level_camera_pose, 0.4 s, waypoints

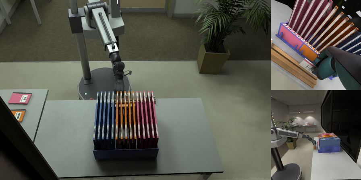R -64 1276 1027, 0 99 -11, 7 -11 -99, 0, tips 15 40 122, 24 55 121, 6 55 123, -8 29 71, -16 30 61. Base. Camera 1359, 2 76 65, 100 -3 0
R484819507500599489507489401000t500500500i500500500m500500500r500500500l500500500 B500500500

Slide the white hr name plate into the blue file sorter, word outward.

R508812503501595468505468405000t501511496i499494498m500494497r500499495l500500497
